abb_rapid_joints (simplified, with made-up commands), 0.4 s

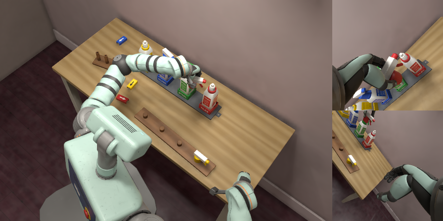R joints 78 101 -31 124 132 -87 48, 430 -258 306, 0 0 -100, 87 50 0, 40, tips 12 13 105, 20 65 106, 6 66 105. L joints 82 60 -37 106 108 -137 120, 570 225 250, 0 0 -100, -94 -34 0, 29, tips 12 -19 104, 20 -60 105, 5 -61 105. Torso joints 181. Base. Camera 37 -436 1385, 27 45 -85, 86 -51 0
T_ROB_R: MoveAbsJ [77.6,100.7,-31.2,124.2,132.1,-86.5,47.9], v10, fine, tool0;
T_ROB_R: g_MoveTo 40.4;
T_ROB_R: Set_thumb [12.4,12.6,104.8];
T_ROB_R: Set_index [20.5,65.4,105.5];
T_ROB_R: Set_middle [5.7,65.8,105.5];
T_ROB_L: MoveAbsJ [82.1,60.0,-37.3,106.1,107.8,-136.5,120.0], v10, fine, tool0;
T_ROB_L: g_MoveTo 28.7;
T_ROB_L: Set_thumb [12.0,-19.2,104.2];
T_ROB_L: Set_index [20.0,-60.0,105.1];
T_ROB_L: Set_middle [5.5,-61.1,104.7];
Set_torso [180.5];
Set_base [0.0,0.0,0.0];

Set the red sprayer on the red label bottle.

T_ROB_R: MoveAbsJ [77.7,101.6,-30.8,125.1,132.6,-86.2,48.2], v300, fine, tool0;
T_ROB_R: g_MoveTo 40.5;
T_ROB_R: Set_thumb [12.5,12.4,104.8];
T_ROB_R: Set_index [20.4,65.4,105.5];
T_ROB_R: Set_middle [5.7,65.9,105.5];
T_ROB_L: MoveAbsJ [82.2,61.0,-37.3,107.4,108.7,-136.7,120.9], v300, fine, tool0;
T_ROB_L: g_MoveTo 13.8;
T_ROB_L: Set_thumb [12.9,-35.1,100.2];
T_ROB_L: Set_index [18.8,-51.0,103.2];
T_ROB_L: Set_middle [5.0,-52.6,101.9];
Set_base [80.4,-30.0,-0.2];
